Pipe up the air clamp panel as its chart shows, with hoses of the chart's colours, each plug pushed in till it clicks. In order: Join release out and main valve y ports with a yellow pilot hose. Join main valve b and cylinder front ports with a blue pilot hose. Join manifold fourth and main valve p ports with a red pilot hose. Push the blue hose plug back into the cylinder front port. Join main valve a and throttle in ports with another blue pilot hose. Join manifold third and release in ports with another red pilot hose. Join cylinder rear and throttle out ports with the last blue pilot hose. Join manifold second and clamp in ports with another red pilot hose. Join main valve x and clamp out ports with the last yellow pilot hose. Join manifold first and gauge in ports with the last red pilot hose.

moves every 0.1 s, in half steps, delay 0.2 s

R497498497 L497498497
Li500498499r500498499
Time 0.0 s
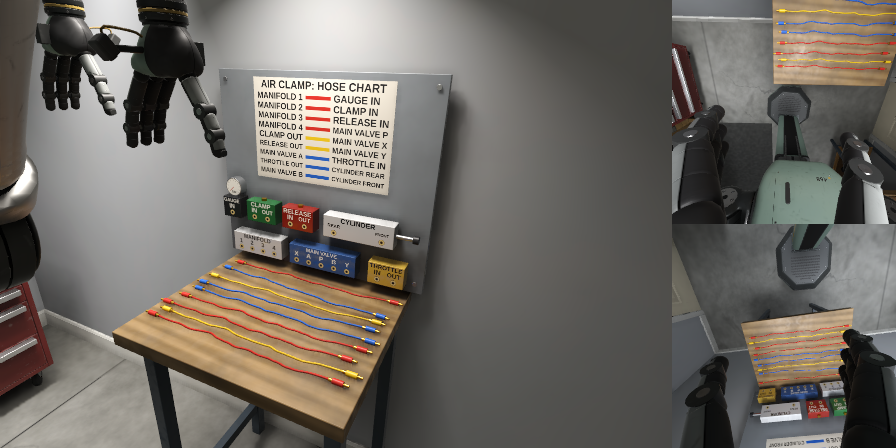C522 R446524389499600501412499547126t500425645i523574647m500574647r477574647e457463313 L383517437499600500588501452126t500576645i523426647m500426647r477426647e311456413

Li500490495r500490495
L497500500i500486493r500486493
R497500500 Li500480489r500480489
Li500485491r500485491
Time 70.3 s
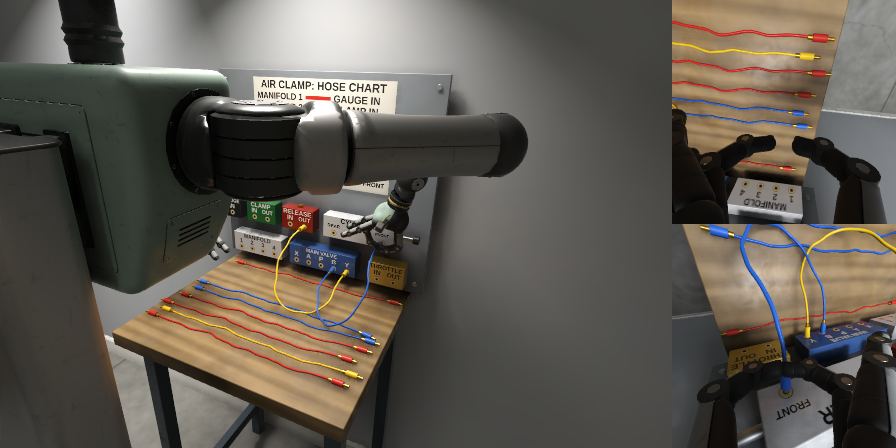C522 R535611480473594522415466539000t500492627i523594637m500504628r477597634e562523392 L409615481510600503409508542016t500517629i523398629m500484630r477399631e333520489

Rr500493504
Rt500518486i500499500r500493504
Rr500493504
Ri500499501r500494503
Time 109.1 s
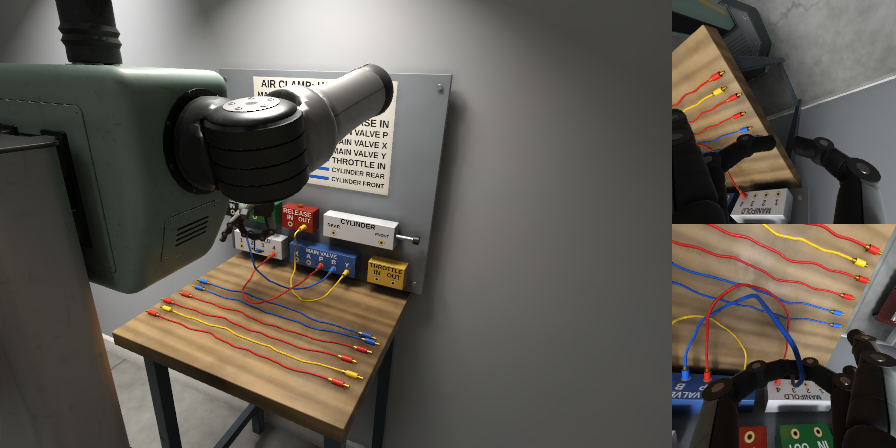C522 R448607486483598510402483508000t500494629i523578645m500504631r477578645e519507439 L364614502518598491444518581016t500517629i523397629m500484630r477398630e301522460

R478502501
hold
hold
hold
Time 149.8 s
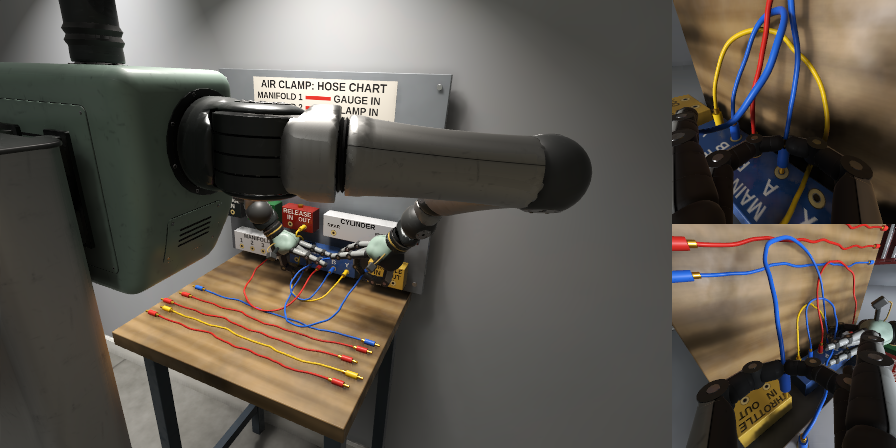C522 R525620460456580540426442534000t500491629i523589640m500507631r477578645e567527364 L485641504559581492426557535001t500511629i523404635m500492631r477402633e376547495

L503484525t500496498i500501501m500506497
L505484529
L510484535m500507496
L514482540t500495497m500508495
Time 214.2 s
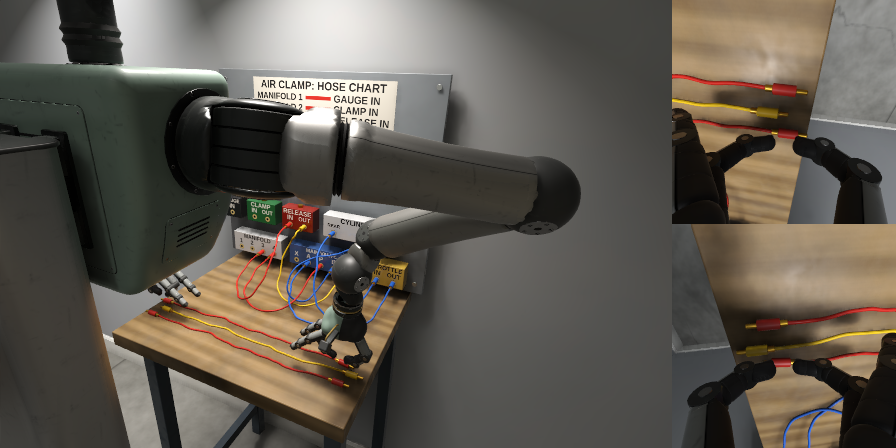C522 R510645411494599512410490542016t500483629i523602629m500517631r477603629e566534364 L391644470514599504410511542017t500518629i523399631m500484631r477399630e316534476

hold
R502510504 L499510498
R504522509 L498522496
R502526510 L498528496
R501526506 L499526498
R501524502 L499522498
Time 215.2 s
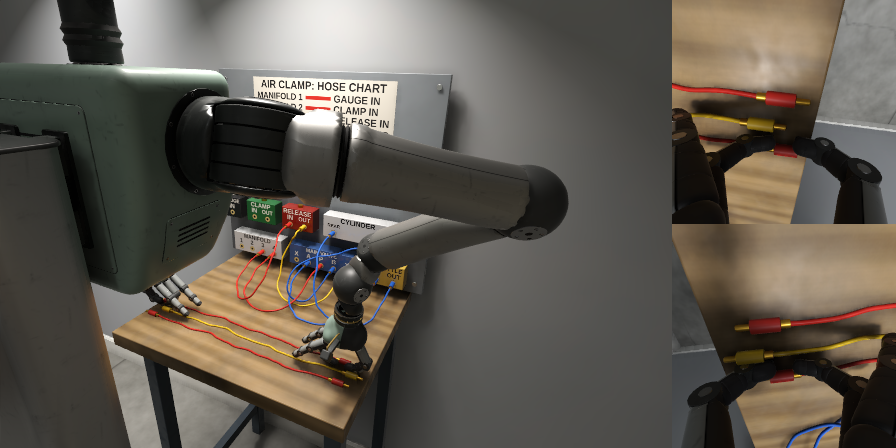C522 R511653413495599512410490542016t500483628i523602629m500517631r477603629e566538368 L391651470514599504410511542017t500518629i523399631m500484631r477399630e318537477

R514502529 L513500527t500500501
R514500529t500498502e499496521 L512500525
R512498525e501492517 L510498522
R509486514e501490506 L506486513t500501502
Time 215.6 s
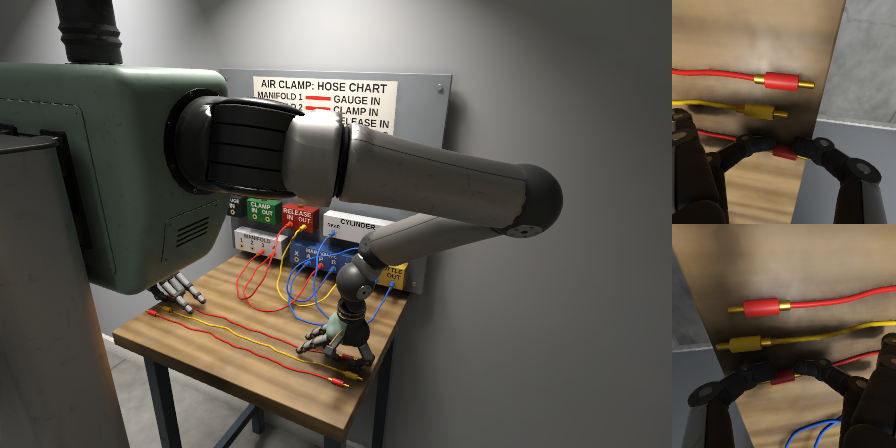C522 R513653418495599512410490542015t500484627i523602629m500517631r477603629e565538370 L393652475514599504410511542016t500517628i523399631m500484631r477399630e320537479

R502474504500502500500t500497502e504486498 L502474504500498500500
R498462501501514502500t500499501 L503464496498490501500t500500501
R496458500501530502500t500500499 L504460494498478501500t500500499
R495458504498548501500t500501499 L507458497498460501500
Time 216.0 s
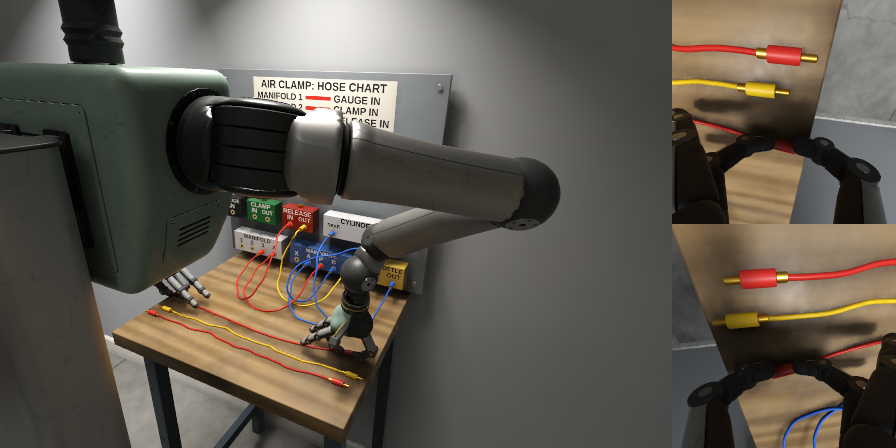C522 R515650422494599512410490542017t500482629i523602629m500517631r477603629e566536372 L394649478514599504410511541017t500518630i523399631m500484631r477399630e321536480

R494464507496560502500 L507464497496446502500e510488511
R494474507495566504500 L508474498496440502500e518490516
R497484504497566504500 L505484497496438502500e518494516
R497492499497566504500 L504490498496438502500
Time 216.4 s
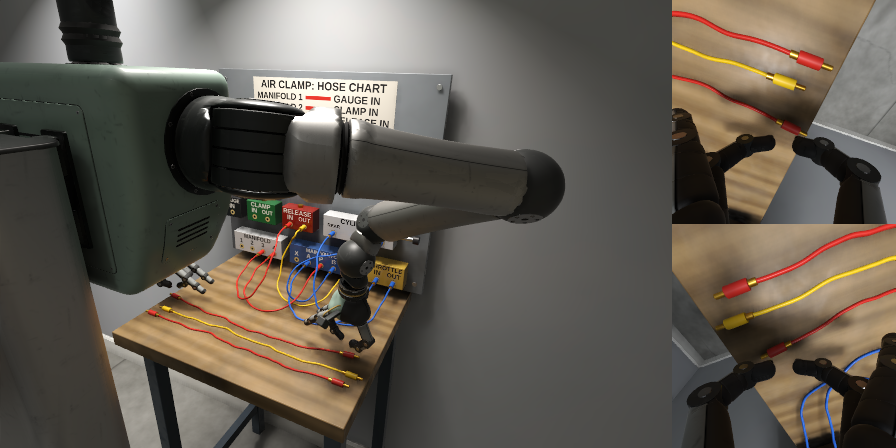C522 R514642423497599513429489569017t500482629i523602629m500517631r477603629e566534372 L395641478512599505402511515017t500518629i523399631m500484631r477399630e321533481

R499498498497568504500e495502522 L501496497496436502500
R499500498496568502500 L499500498496438500500
R500500500496568502500 L500500500496438500500
R498500501495568504500 L500500500496438502500
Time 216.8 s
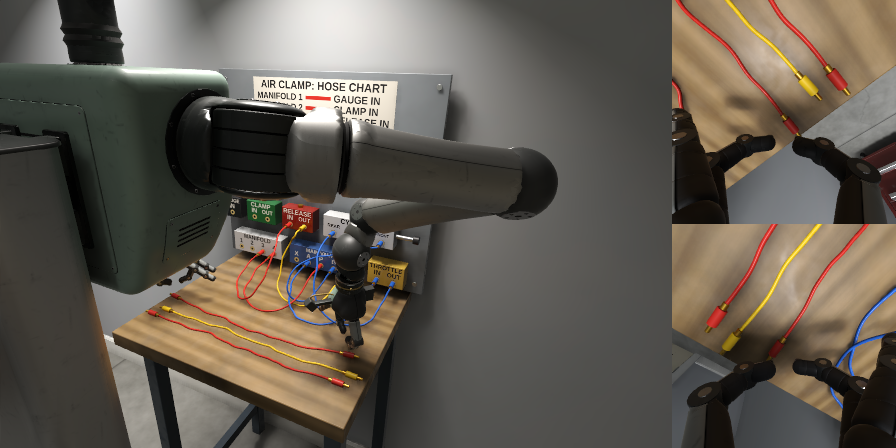C522 R513640423500599511472490595017t500482629i523602629m500517631r477603629e565534376 L396639478508599507406509468017t500518629i523399631m500484631r477399630e325533483

R500500500497566504500 L500500500496440502500
R500504500497564504500e494502520 L503504501496440500500
R500508500497560504500 L500506500496446502500
R501506502499546503500 L500506500498460501500
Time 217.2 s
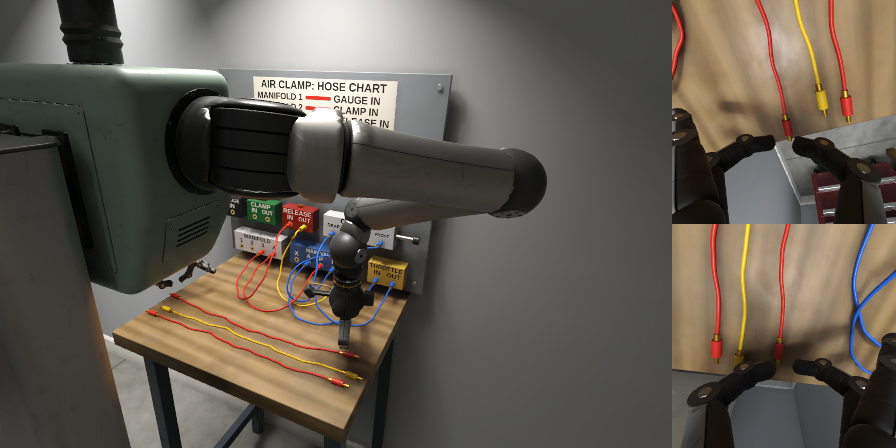C522 R513640424503600507521492597017t500482629i523602629m500517631r477603629e565535380 L396639478504600506429507430017t500518629i523399631m500484631r477399630e327534485

R500504500498530501500 L501504502500472500500
R499502498498516501500 L500502500500486500500
hold
hold
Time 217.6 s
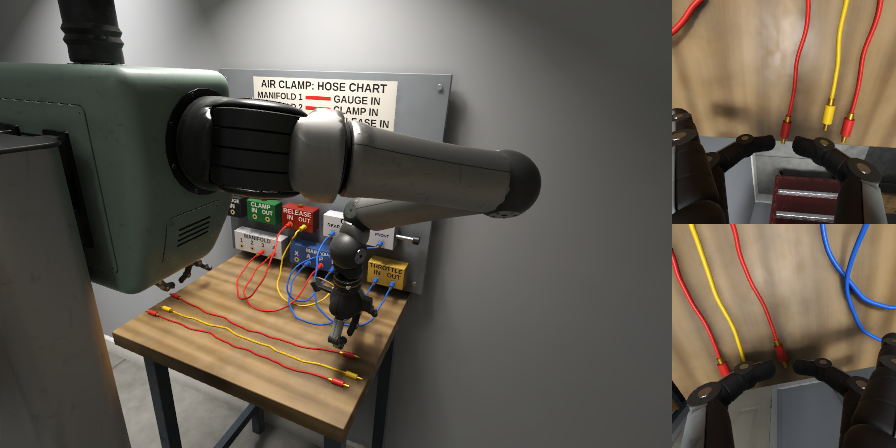C522 R514642424503600504554495584017t500482629i523602629m500517631r477603629e564536382 L397640479502600505456506411017t500518629i523399631m500484631r477399630e329536486

hold
hold
R497504499500494500500 L501506497500502500500e504498505
R496512500500490500500 L501514497500506500500e509502505
R496520500500484500500 L503522496500510500500e509508505
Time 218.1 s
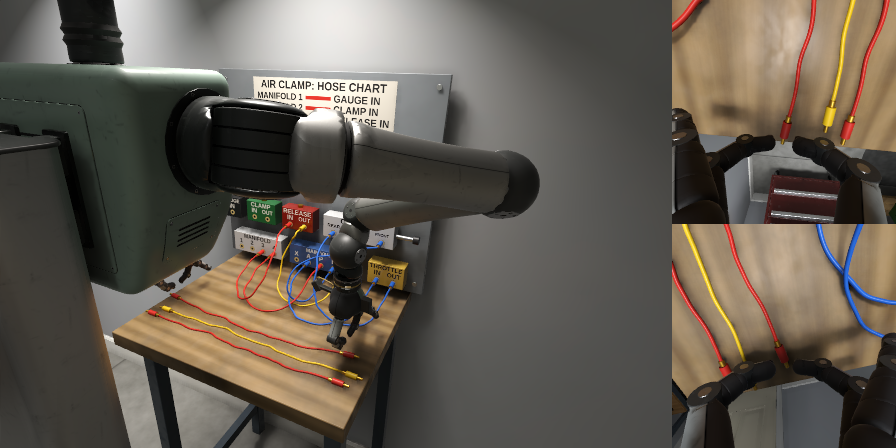C522 R513642424503600504556495583017t500482629i523602629m500517631r477603629e564536382 L397641479502600505457505410017t500518629i523399631m500484631r477399630e329536486

R494524501498478501500 L505528496500514500500
R493528499498474501500 L505530496500514500500
R493528499498476501500 L503528496499512498500
R496522500498482501500 L501522497499508498500
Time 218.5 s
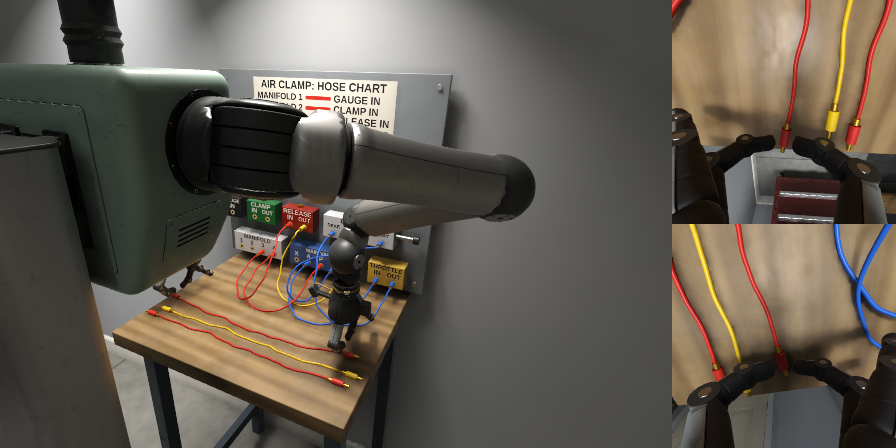C522 R513646424502600503546496589017t500482629i523602629m500517631r477603629e563538384 L397645478502600505451505413017t500518629i523399631m500484631r477399630e331538486

R495518498499488503500 L498516496
R497516499501494502500 L499512498
R499514498 L499510498
L501506497
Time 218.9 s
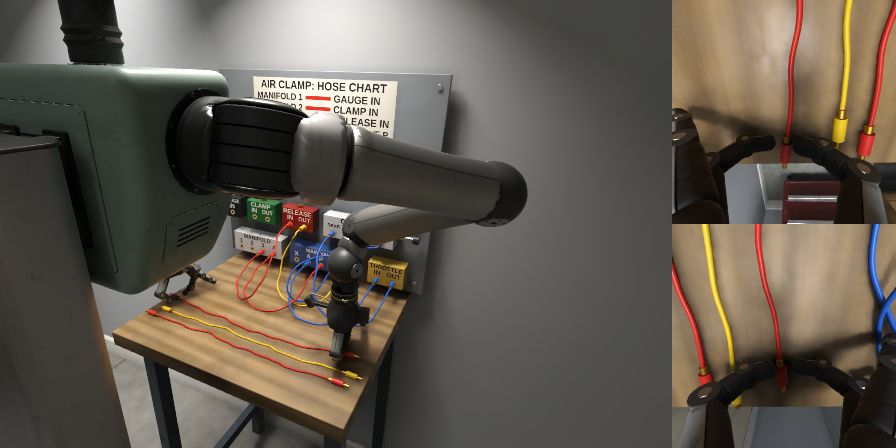C522 R511651424501600502533498595017t500482629i523602629m500517631r477603629e562541385 L398651478503600504445505416017t500518629i523399631m500484631r477399630e332540486

hold
Lt500500501
Rt500500501
hold
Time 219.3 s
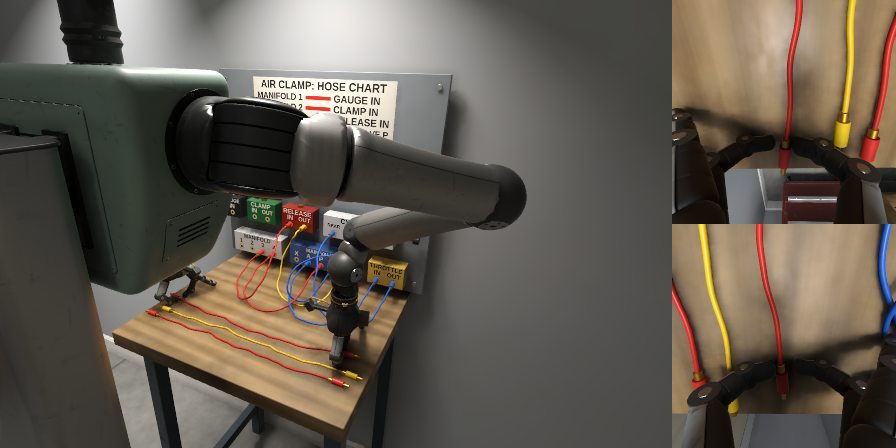C522 R511653424500600503532497595016t500483628i523603629m500517631r477603629e562542385 L398652478503600504445505416016t500517628i523399631m500484631r477399630e333541486

hold
R499502498t500502501m500496500 Lt500498501i500498498m500503500
R499504498t500504501m500495500 L500502500t500496501m500505500
Rm500495500 Lm500505500
Rt500503501m500495500 L500502500t500497501m500505500
Rt500503501m500495500 Lt500500501m500502500
Rm500498500 Lt500495497i500499499m500512493r500501500
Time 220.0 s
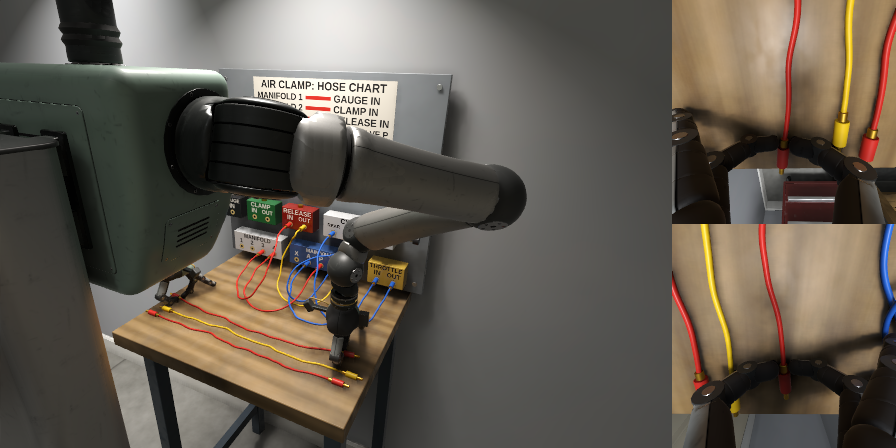C522 R511653424500600503532497595008t500486628i523603629m500512631r477603629e562542385 L398652477503600504445505416009t500514628i523400631m500488631r477399630e333541486

Rt500506496i500497503m500488493r500497502 Lt500487491i500502502m500523483r500503502
Rt500514490i500494505m500476482r500494505 Lt500481486i500505504m500529475r500505504
Rt500520485i500494505m500469473r500494505 Lt500483489i500507505m500525480r500505504
Ri500494505r500494505 Lt500483490i500507505m500525481r500505504
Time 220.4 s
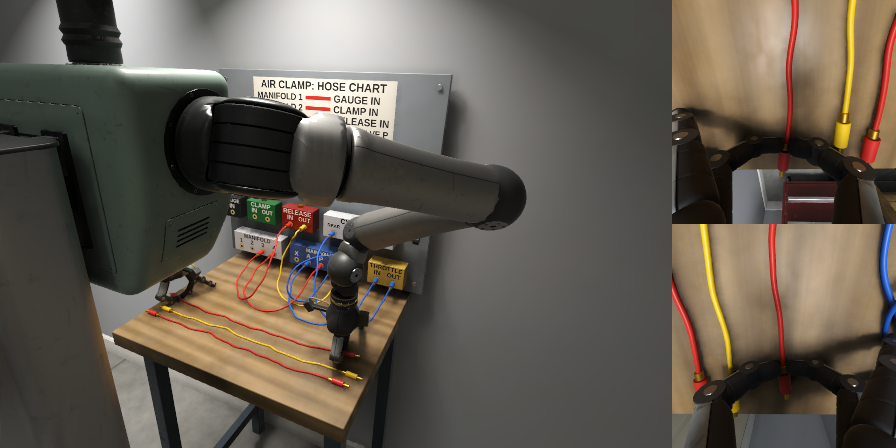C522 R511653424500600503532497595003t500488628i523603629m500508630r477601630e562542385 L398653478503600504445505416001t500512627i523401633m500493628r477403634e333541486

Ri500494505m500471475r500494505 Lt500481488i500507505m500527478r500506504
R500500496r500493505 L498498496t500481487i500507504m500528477
R499488494t500519486i500494505 L497484493i500507504m500529476
R498472492i500494505r500493504 L495466489499502503500i500507504r500507504
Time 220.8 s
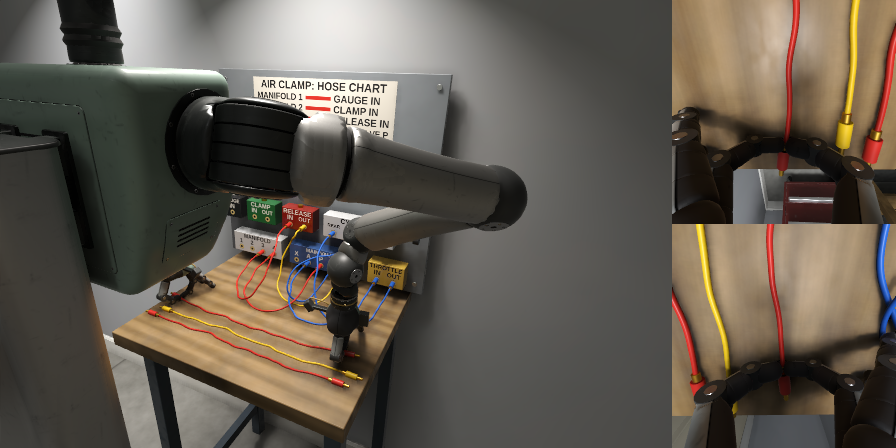C522 R511653425501600504532496595000t500489627i523601630m500507629r477596635e562542385 L398652478504600505446506416000t500510627i523406636m500493628r477406637e332541486

R495454489497496499500i500494505r500493504e504474505 L494446483501510502500t500481486i500507504r500507504
R493442486499492498500t500519486i500493505m500470474r500493504e507466501 L490430474503520501500i500507504r500507504
R488438475500478496500i500493505r500493504 L487428464503534501500i500507504r500507504
R482438466500464496500r500493503 L490430460505546502500t500481487i500506503m500529476
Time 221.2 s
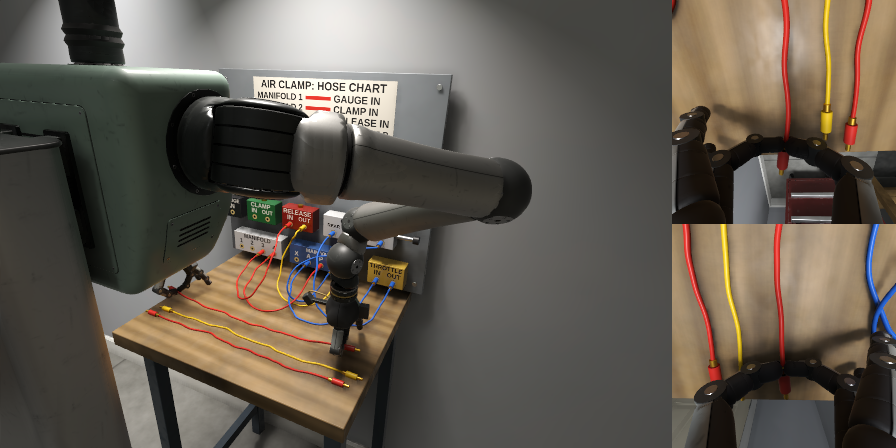C522 R511646423501600503530497595000t500489627i523595636m500507629r477587640e563539384 L397644475503600505441506419000t500510627i523415641m500493629r477414641e331538486

R478434473505456496500t500520486i500495503r500494503 L504422476508550498500t500483489i500503501m500527479e492462502
R476436487507454497500 L519418502507548492500t500485490i500501500m500525481r500501500e484452494
R478434515512458501500 L534420526507544488500t500486491i500497499m500523484r500499499
R479432539515464508500i500497502r500498501 L545428543506542484500t500488493i500495498m500520487r500497498
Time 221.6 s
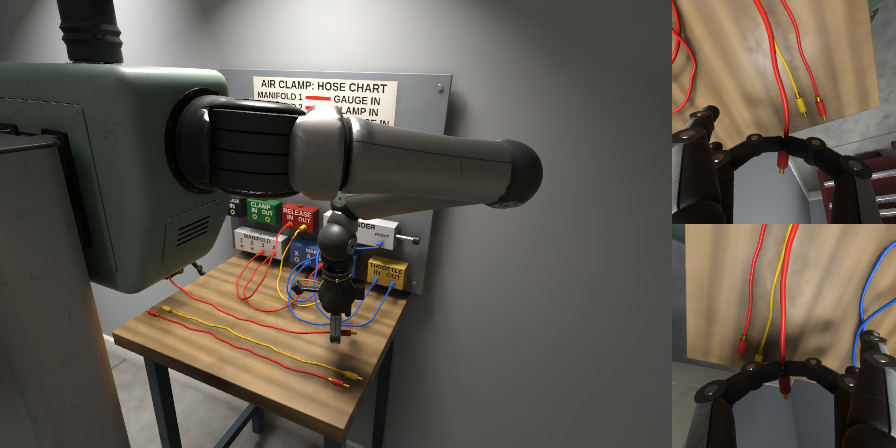C522 R507632418503600506503494600000t500490627i523587641m500507629r477580644e564532382 L397627470507599509418510444000t500510628i523421645m500493630r477419644e327531485

R478430552517466512500 L551448558506544484500t500491494i500494497m500516489r500495497
R477436559519468511500 L554476567508548483500t500492496i500494497m500513492r500494497
R471442565519466511500i500500499m500469473 L555512574509548487500t500495497i500493496m500509495r500493496
R465450567519464511500 L552538577510546489500t500497498i500493495m500506496r500493496
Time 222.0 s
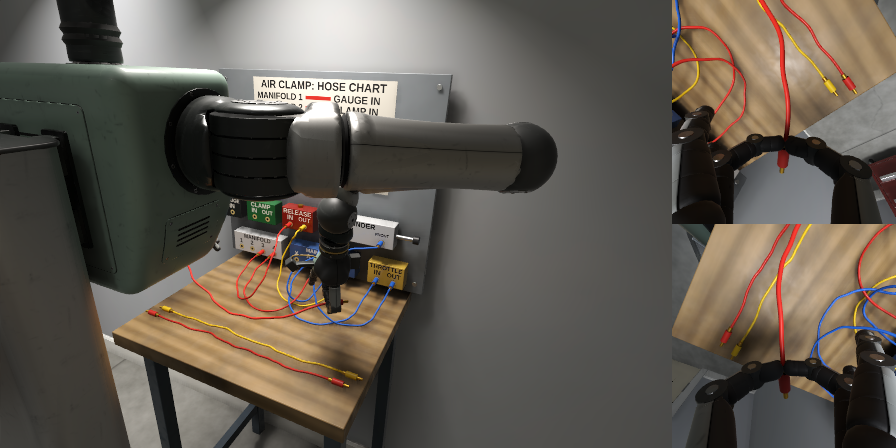C522 R502618427493598517476482595000t500490628i523584643m500507630r477578645e566526379 L407614480520597509406522474000t500510629i523416642m500493631r477416642e322524482

R457460569518462509500t500520485i500499500m500469472e496484524 L547554575508546489500i500493495m500506496r500493495e526520517
R451470570517462508500i500496502e491488542 L545558572509546491500t500496498i500494496r500494496e534520521
R447478569516460506500i500494503m500469471e487498552 L545558572511544490500r500495497e544526523
R443482571516460506500e484502556 L544558570509540491500e550524525
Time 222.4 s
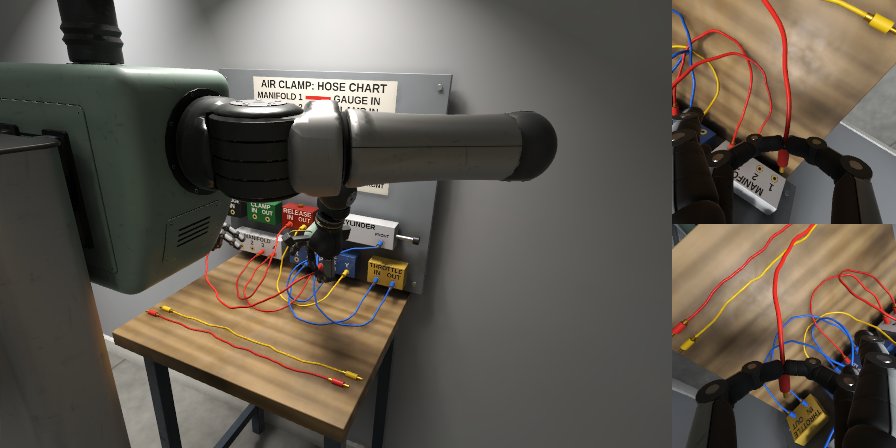C522 R493608443480594527454467582000t500490628i523583643m500507631r477578645e565522380 L418622497531595506405531509001t500511629i523408637m500492631r477408637e325527484

R442486569515460504500 L536550563507532492500i500499499r500499499
R443486567517460503500 L530542554506522495500i500499499r500498498
R444486564517460503500 L524538546504512498500
R449488557515466504500 L521530539502504499500i500499499r500499499
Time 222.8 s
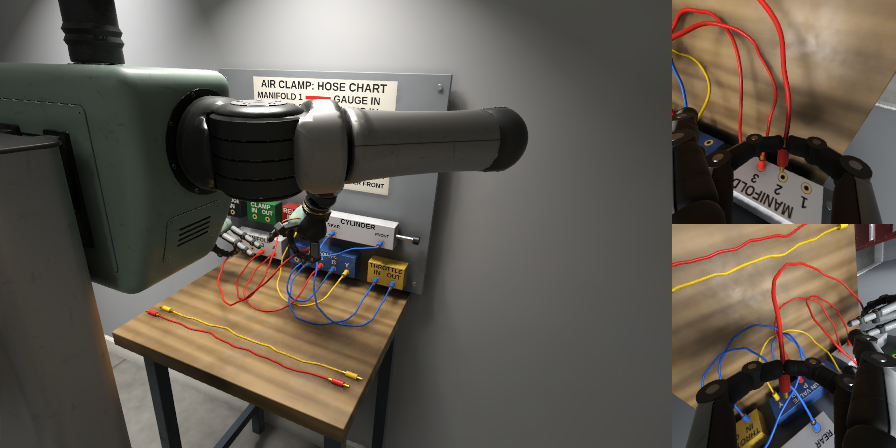C522 R481604459469590529433457560000t500490628i523578645m500507631r477578645e562521393 L428634512538593502413535536001t500511629i523405635m500492631r477404635e335531489

R463490544511474504500 L518524534502502499500
R474492530508482503500e487500528 L515520528
R486494513e492498517 L508512516
R496496502501498502500e498500505
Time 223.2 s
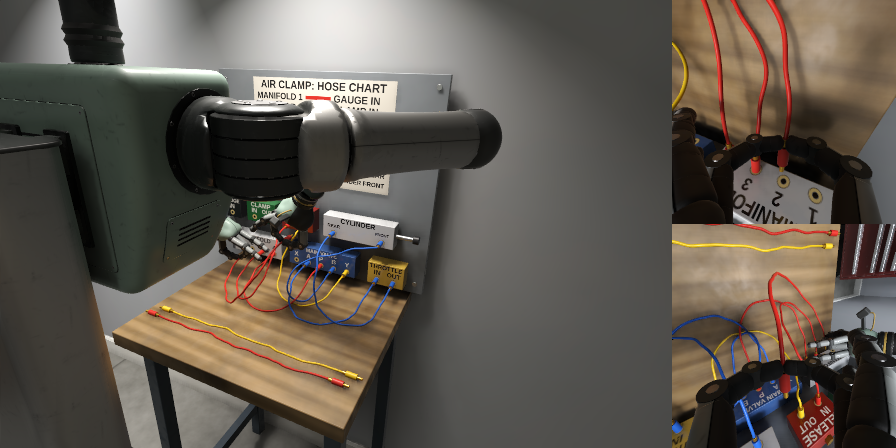C522 R471602470460587529422451539000t500490628i523578645m500507631r477578645e557523403 L432641521539592501415535540001t500511629i523404634m500492631r477403634e343535492

hold
hold
hold
R501500497
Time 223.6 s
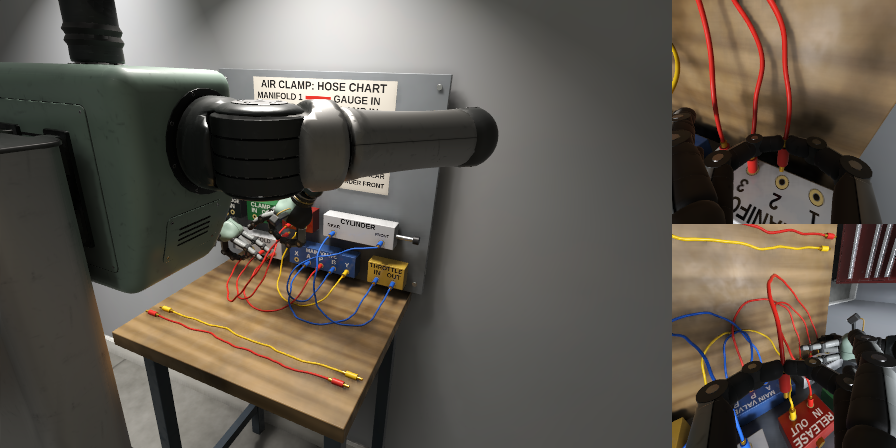C522 R470602472458586529422450537000t500490628i523578645m500507631r477578645e556522405 L433642522539592501415535540001t500511629i523404634m500492631r477403634e345536493

hold
hold
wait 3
R500498496
hold
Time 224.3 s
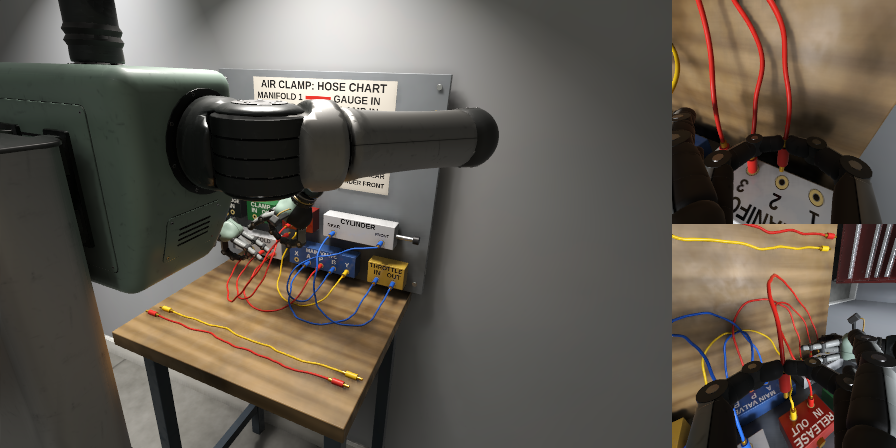C522 R470602471458586529422450537000t500490628i523578645m500507631r477578645e556523405 L433642522539592501415535540001t500511629i523404634m500492631r477403634e345536493

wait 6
L502494504
L502492510
L502492513
L502494513
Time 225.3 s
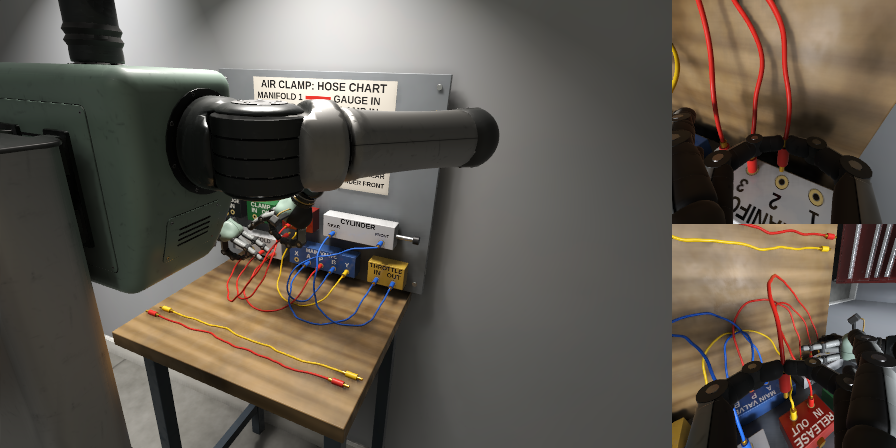C522 R470602471458586529422450537000t500490628i523578645m500507631r477578645e556523404 L433641522539592501415535540001t500511629i523404634m500492631r477403634e345536493

L505496511
L507500510
L509504509
L507504510
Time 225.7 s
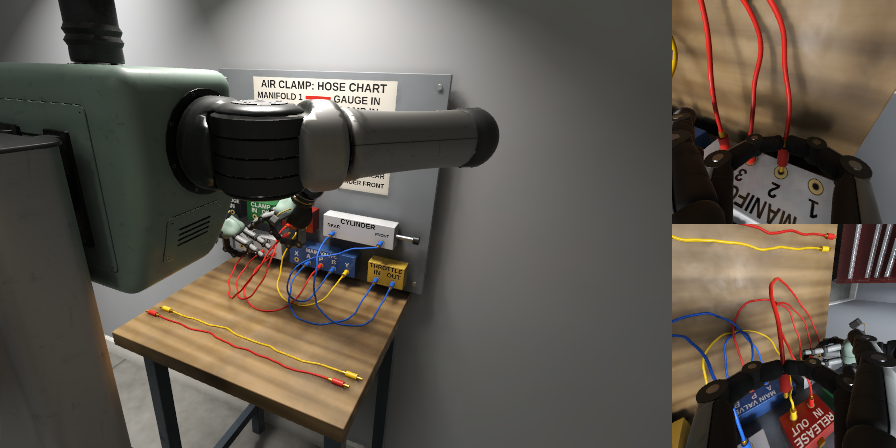C522 R470602471458586529422450537000t500490628i523578645m500507631r477578645e556523404 L434641526539592501415535540001t500511629i523404634m500492631r477403634e347536493

L505498511
L504492514
L506486517
L508482521t500495497m500508496r500501501
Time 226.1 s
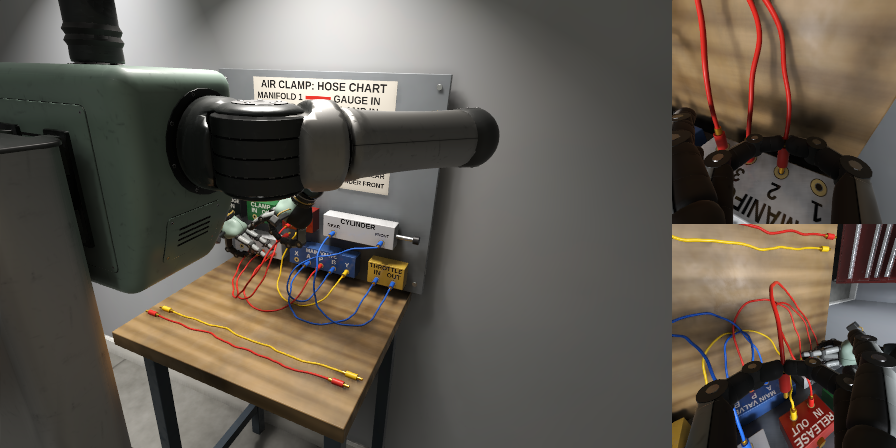C522 R470602471458586529422450537000t500490628i523578645m500507631r477578645e556523404 L435642528538592501415535540001t500511629i523404634m500492631r477403634e349537494

L509480524i500501501m500509495
L510482526
L514484531t500494496i500502501m500510494r500502501
L519482535
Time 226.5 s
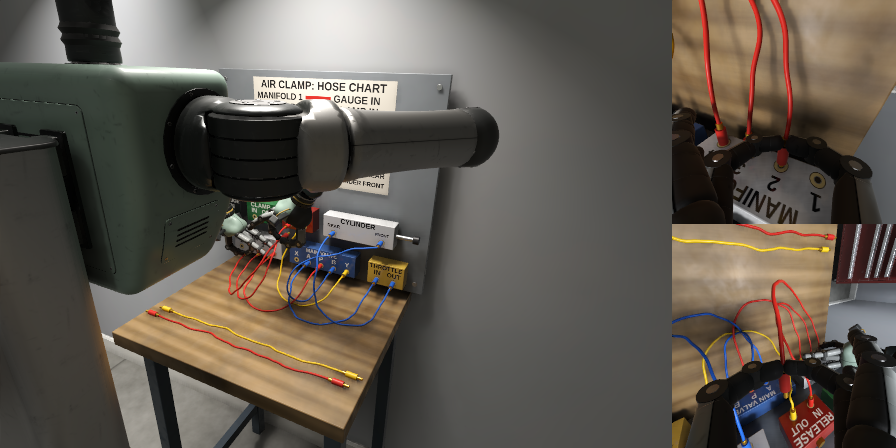C522 R470602471458586529422450537000t500490628i523578645m500507631r477578645e556523405 L435640529538593500415535540001t500511629i523404634m500492631r477403634e350536494

L521480541t500493496i500501501m500512493r500502501
L518480538
L517476541t500492496i500501501m500513492r500501501
L516476539t500491495i500502502m500514491r500501501
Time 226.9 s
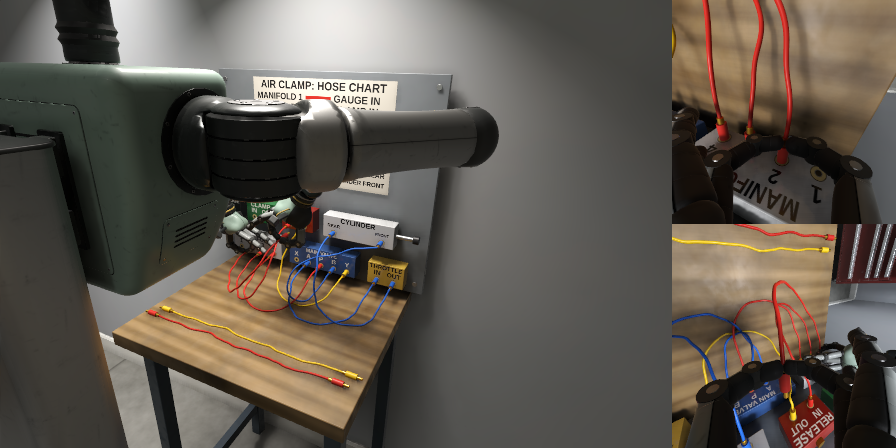C522 R470601471458586529422450537000t500490628i523578645m500507631r477578645e556523405 L435639530537593499415534540001t500511629i523406635m500492632r477406635e352536495

L511482528e504488505
L507490514t500490494i500502501m500516490r500502501
L504494505t500490493i500501500m500517489r500502501
L501496497
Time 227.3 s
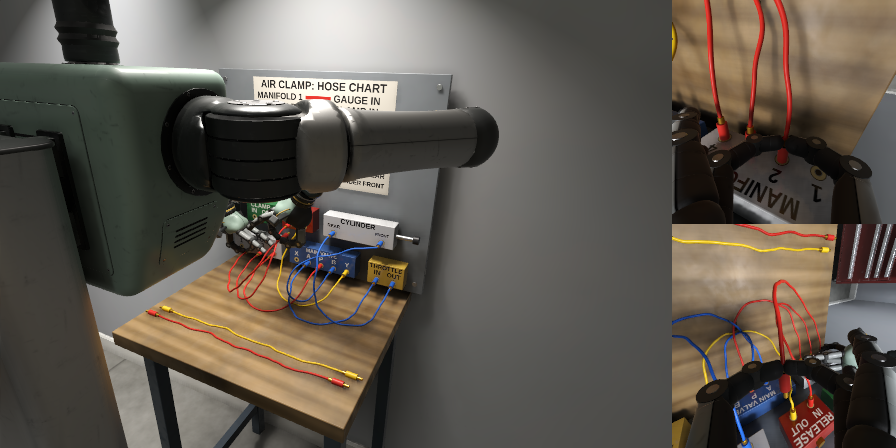C522 R470602471458586529422450537000t500490628i523578645m500507631r477578645e556523405 L435639530537593499415534540001t500511630i523406637m500492632r477407636e353535495

L501496497t500489492i500501501m500518487r500501501
L501494497
Lt500488492i500503502m500519486r500502501
hold
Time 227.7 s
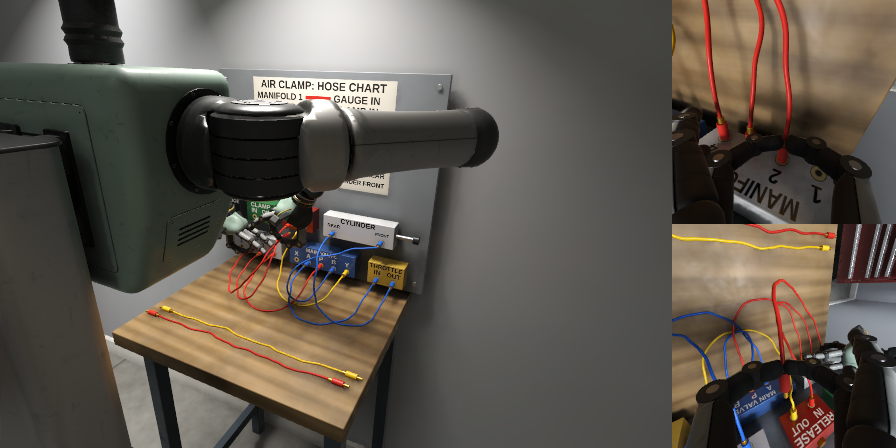C522 R470602472458586529422450537000t500490628i523578645m500507631r477578645e556523405 L435639530538592501415535540001t500511630i523408637m500492632r477409637e350535495

Lt500487491i500502501m500521485r500502501
hold
Lt500486490i500501501m500522483r500501501
hold
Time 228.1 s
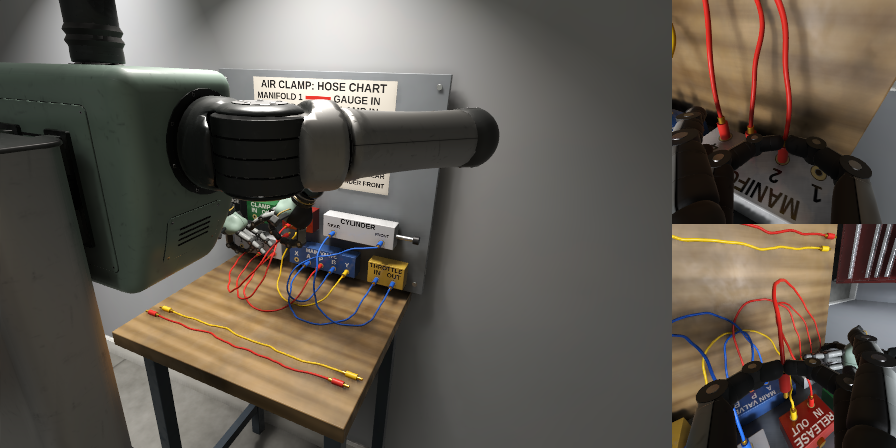C522 R470602471458586529422450537000t500490628i523578645m500507631r477578645e556523404 L435639530538592501415535540001t500511630i523411639m500492632r477411639e350535495

Lt500485489i500502501m500524481r500502501
hold
Lm500523482r500501501
L499496498t500492493i500494496m500513489r500494497
L500498500t500502498i500488492m500499496r500490493
Lt500507499i500488491m500492498r500487490
Lt500508500i500490492m500491499r500489492
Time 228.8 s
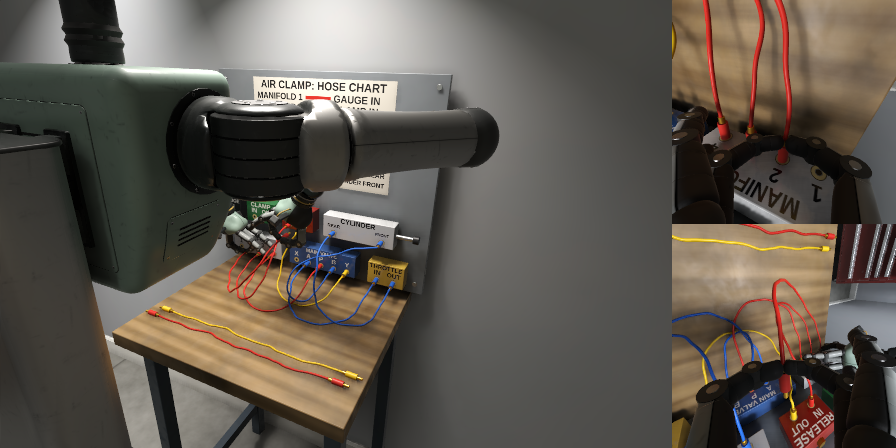C522 R470602471458586529422450537000t500490628i523578645m500507631r477578645e556523404 L435639530538592501415535540001t500511630i523410639m500492632r477409638e350535494

Lt500507500
Lm500497501
Lt500501500
L496492495
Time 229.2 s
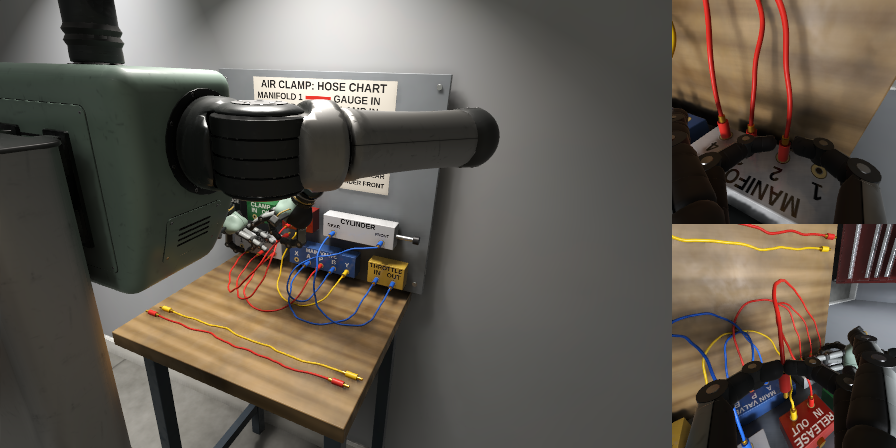C522 R470602471458586529422450537000t500490628i523578645m500507631r477578645e556523404 L435639530539592501415535540016t500518629i523398630m500484630r477398629e350535494

L489478492
L483464479
L477454456t500499500
R494498501 L469448435
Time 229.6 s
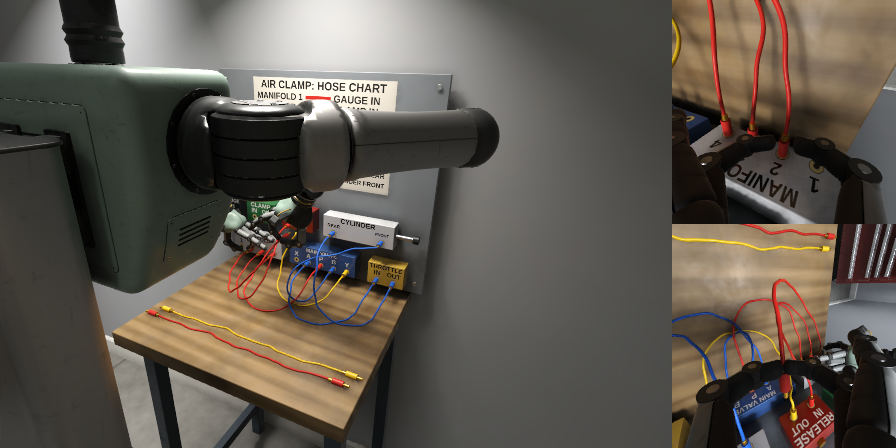C522 R470602471458586529422450537000t500490628i523578645m500507631r477578645e556523404 L434636529539592501415535540017t500518629i523398629m500484631r477397629e348534494

R477498508 L460450419499500503500e441472479
R455498517 L445456416500500504500
R433498527 L429472425500500509500
R416498537e441498581 L416484435499500512500
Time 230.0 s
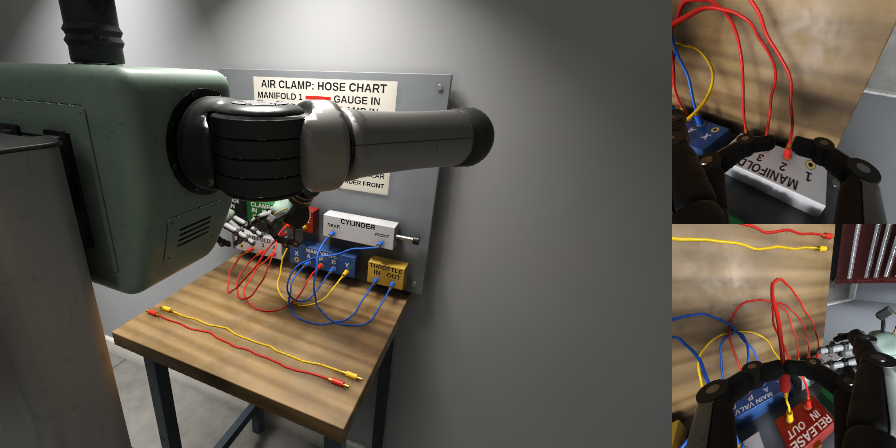C522 R467602473458586529422450537000t500490628i523578645m500507631r477578645e555523407 L426626515537593502415533540016t500518629i523398629m500484631r477397629e336529490

R405498543502500499500 L409490439500502513500
R404498541 L408494442500502513500
R403498539 L408492442501502515500
R405498543e415500569 L410492441501500515500
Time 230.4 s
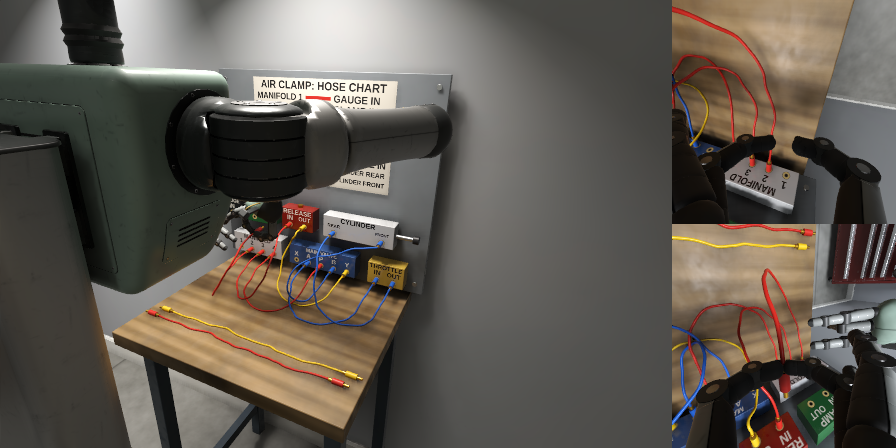C522 R448602481458586529422450536000t500490628i523578645m500507631r477578645e543523422 L407623501529596502412526541016t500518629i523398629m500484631r477397629e321526481

R409500547 L409492439501500515500e449492449
R425506557 L410492441501502515500
R456518576 L413492442501502515500
R492530586500500500500 L422496446500500513500
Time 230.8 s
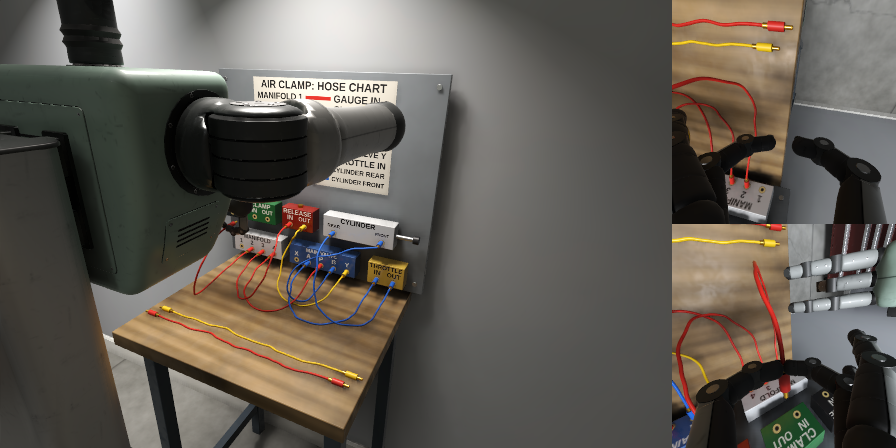C522 R428602492459586529421450536000t500490628i523578645m500507631r477578645e525523437 L387621489519598503410516541016t500518629i523398629m500484631r477397629e308525469

R522528580 L443494463498500510500
R535524570 L464496475499500507500
R533520560 L485496487
R526512550
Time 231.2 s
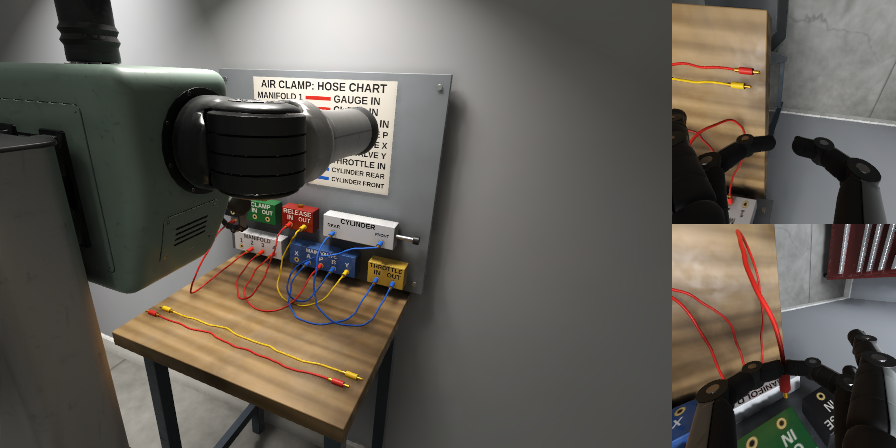C522 R427608509459586529421450536000t500490628i523578645m500507631r477578645e513527443 L371621480511599503410509542016t500518629i523398629m500484631r477397629e298525456

R519506540
R516504530
hold
L503498496
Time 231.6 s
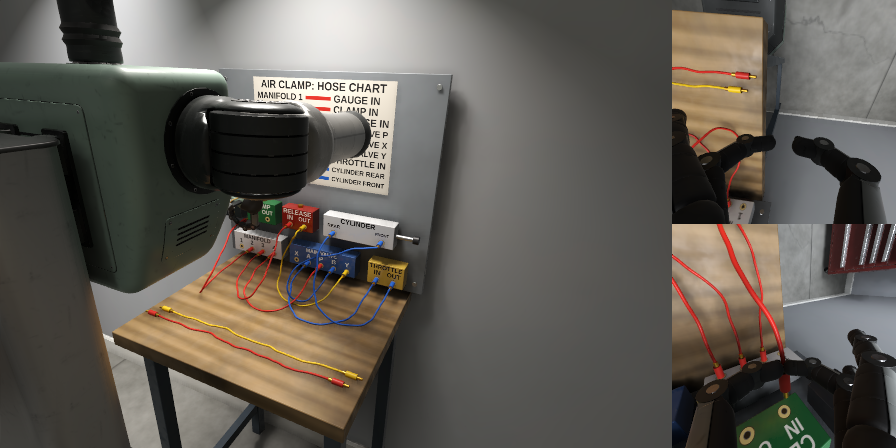C522 R432611521459586529421450536000t500490628i523578645m500507631r477578645e509529444 L370620479510599503409508542016t500518629i523398629m500484631r477397629e297525454

R503498496
hold
hold
hold
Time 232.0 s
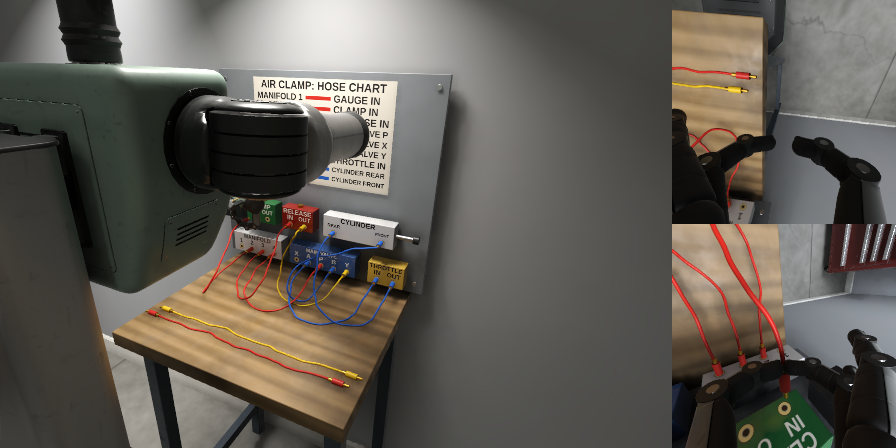C522 R433611522459586529421450536000t500490628i523578645m500507631r477578645e509529444 L370620479510599503409508542016t500518629i523398629m500484631r477397629e297525454

hold
R505496502
R512496507
R516496510
R513496509e494492501
R509498509
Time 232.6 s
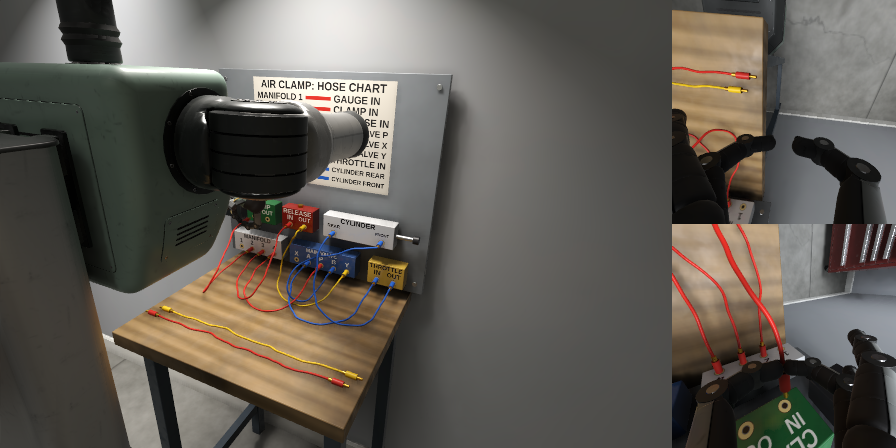C522 R434611523459586529421450536000t500490629i523578645m500507631r477578645e508529444 L370621479510599503409508542016t500518629i523398629m500484631r477397629e297525454

R505502511
R503504512
R505504511
R507498510
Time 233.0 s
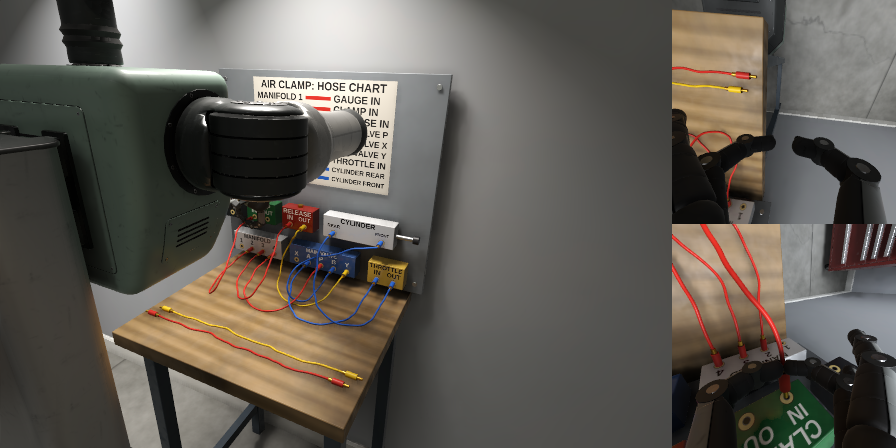C522 R436611526459586529421450536000t500490629i523578645m500507631r477578645e507528445 L370620479510599503409508542016t500518629i523398629m500484631r477397629e297525454

R509494509t500519485m500470474
R512490512t500517487i500501499m500472477r500502499
R515490513t500515489i500503499m500475481r500503499
R514490516i500504498r500504498
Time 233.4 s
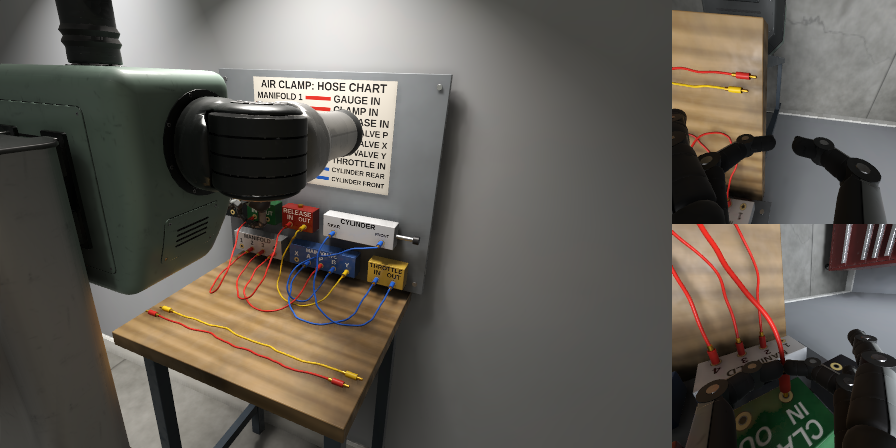C522 R436612528459586529421450536000t500490629i523578645m500507631r477578645e505528446 L370620479510599503409508542016t500518629i523398629m500484631r477397629e297525454

R516488519t500513491i500504498m500478484r500505498
R520486524t500511493i500505497m500481488r500505497
R523486531t500509494i500506497m500485490r500506497
R525484535
